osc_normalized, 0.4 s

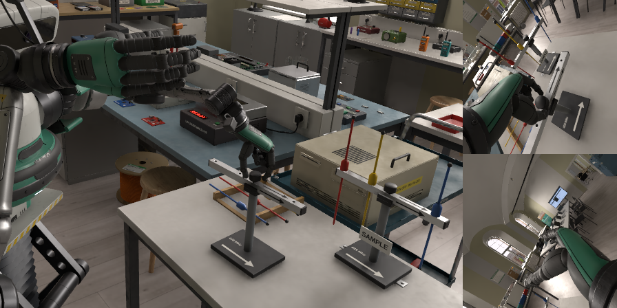R 441 -199 682, 76 63 15, 62 -77 10, 96, tips 15 -12 123, 21 106 124, 4 106 125, -13 107 122, -28 104 102. L 532 276 255, -1 0 -100, -97 -24 1, 20, tips 11 -22 125, 20 -70 125, 7 -44 69, -10 -42 62, -21 -40 56. Base. Camera 631 -828 822, -14 90 -42, 98 18 7

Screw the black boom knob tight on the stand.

[0.000, 0.000, 0.000, 0.000, 0.000, 0.000, -1.00, 0.000, 0.000, 0.000, 0.000, 0.000, 0.000, 0.000, 0.000, 0.000, 0.000, 0.000, 0.000, 0.000, 0.000, 0.000, 0.000, 0.000, 0.000, 0.000, 0.000, 0.000, 1.00, -0.005, -0.130, -0.030, 0.019, 0.125, -0.027, 0.000, 0.000, 0.000, 0.000, 0.000, 0.000, 0.000, 0.000, 0.000, 0.000, 0.000, 0.000]
